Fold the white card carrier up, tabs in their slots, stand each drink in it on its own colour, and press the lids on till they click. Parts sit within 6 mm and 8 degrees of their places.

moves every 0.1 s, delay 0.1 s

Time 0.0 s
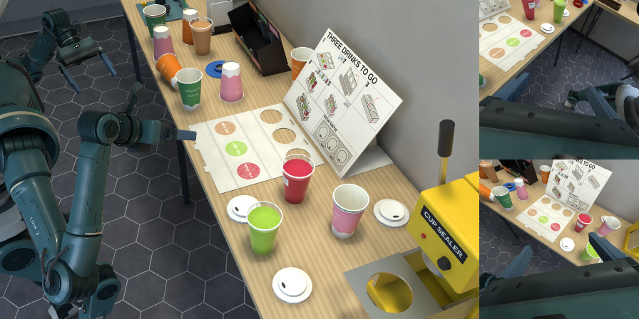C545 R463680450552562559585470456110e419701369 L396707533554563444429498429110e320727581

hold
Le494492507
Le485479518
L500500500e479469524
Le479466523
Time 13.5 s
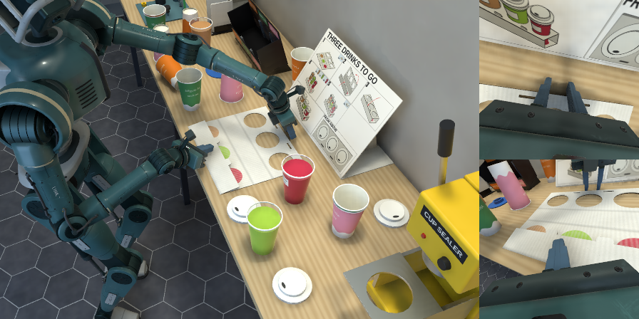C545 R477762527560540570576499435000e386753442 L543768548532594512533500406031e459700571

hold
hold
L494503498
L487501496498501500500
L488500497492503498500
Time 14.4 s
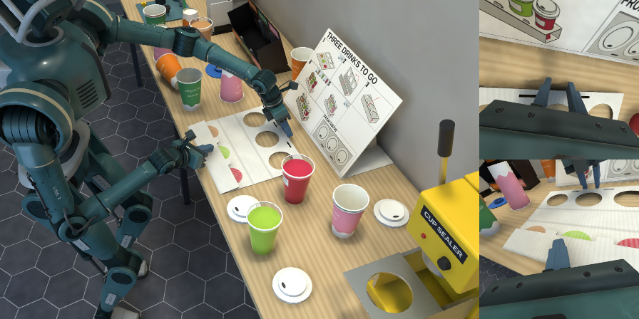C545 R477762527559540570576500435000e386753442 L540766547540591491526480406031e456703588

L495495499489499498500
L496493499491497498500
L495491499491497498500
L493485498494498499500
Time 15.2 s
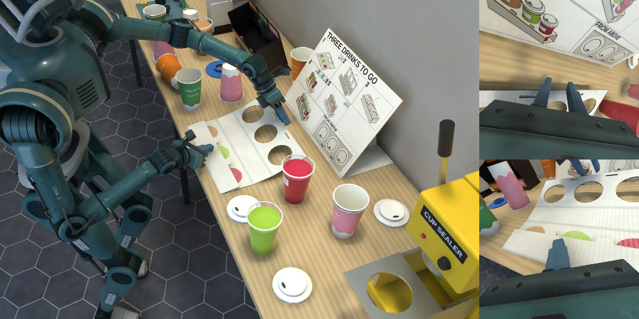C545 R477762527559540570576500435000e386753442 L537753547548584476526460412030e450703602

hold
hold
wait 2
L487492495
L477479493500499502500
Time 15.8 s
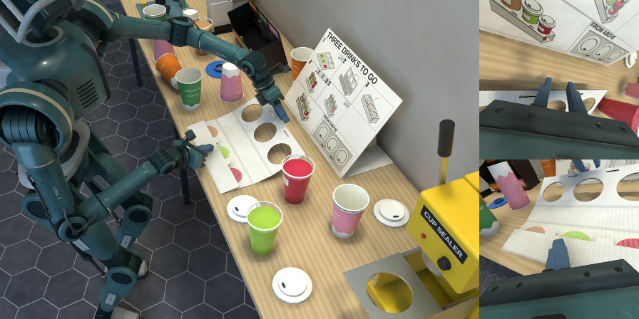C545 R477762527559540570576500435000e386753442 L537752547548584476526460412030e449702604

L469473490e495488516
L467473486e496487514
L465475485
L464476485499501503500
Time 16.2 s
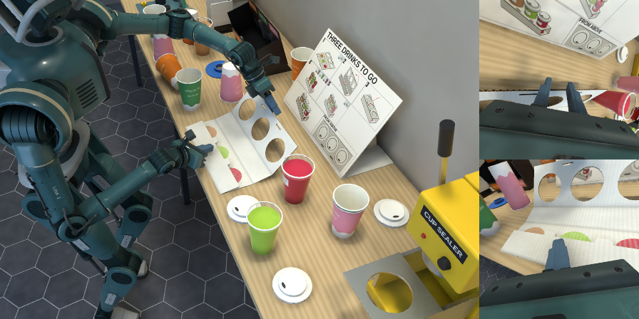C545 R477762527559540570576500435000e386753442 L526739543549584477527460412030e447697610

L463478485
L463480485500502502500
L462483484
L461488483499502501500
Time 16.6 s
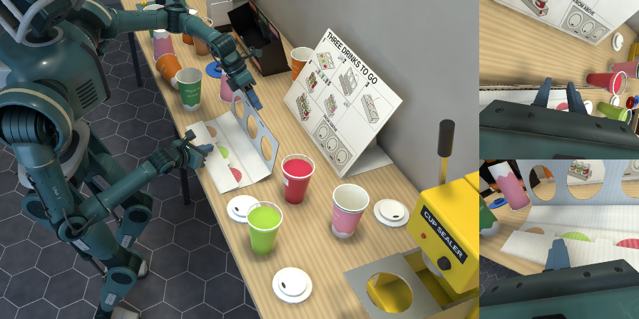C545 R477762527559540570576500435000e386753442 L511730537547585476526460412031e446695613

L459494483499502503500
L459500482498502505500
L460507482498502506500
L461513483497502506500
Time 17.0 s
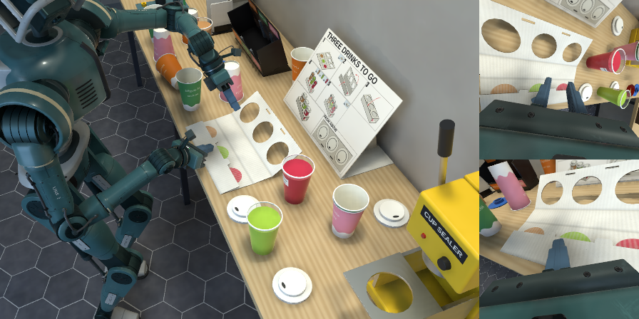C545 R477762527560540570576500435000e386753442 L495727530544586473525460412031e446695613

L467517486498502506500
L474520489498501506500e498508499
L479522490498501504500
L483523492499500503500
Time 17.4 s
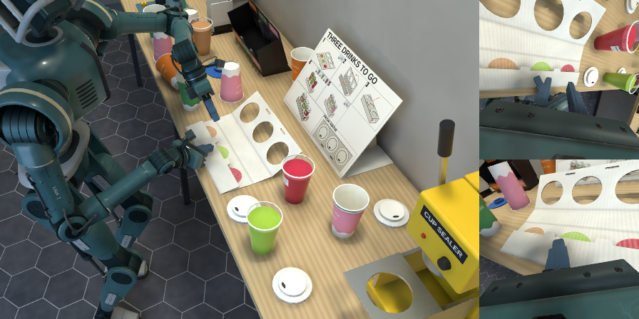C545 R477762527560540570576500435000e386753442 L479734523536588469527459413031e445700612

L487522494
L490521495
L495513497
L500504500
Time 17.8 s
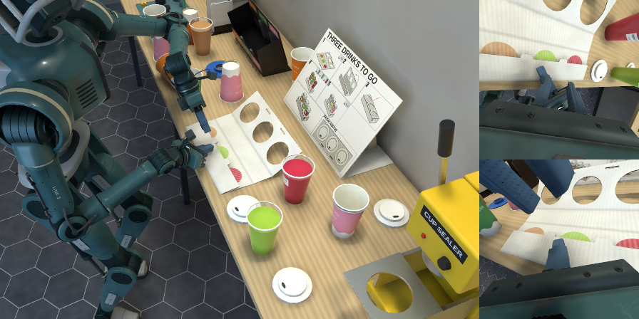C545 R477762527560540570576500435000e386753442 L474742521534589469528459413031e444704611

L508491503
R499518499 L514482506
R499510499 L517479507500500499500
R498500498 L516482506
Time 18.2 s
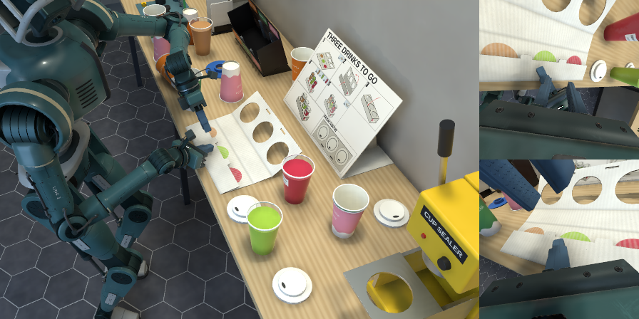C545 R477762527559540570576500435000e386753443 L477738522534589469527459413031e444702612

R492489496 L510489504
R487480495500500500500
R484484493505499496500
R485490492509498493500
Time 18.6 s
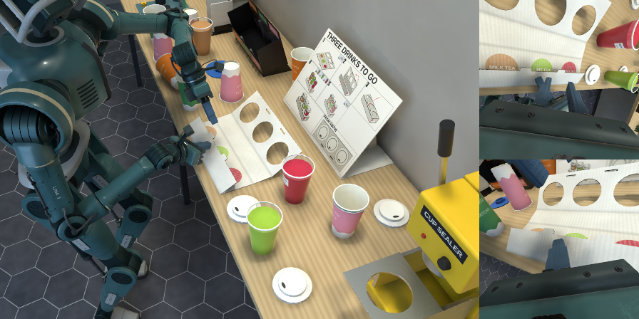C545 R473756525559542569576500435000e383753441 L480734524535588469527458413031e445700612

R487490492510497492500
R490485494508498493500
R494479497
R497479499
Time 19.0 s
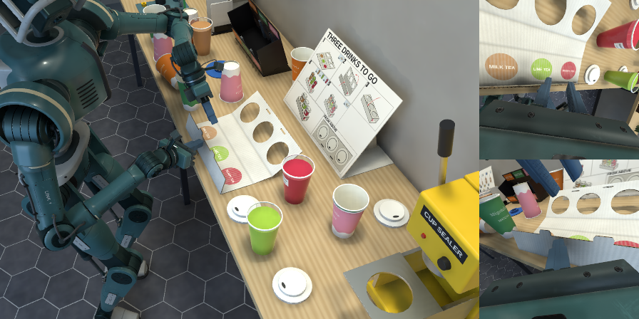C545 R468750522560527575578500438000e379751433 L480734523535588469527458413031e445700612

R499487500
R500496500
R500500500
hold
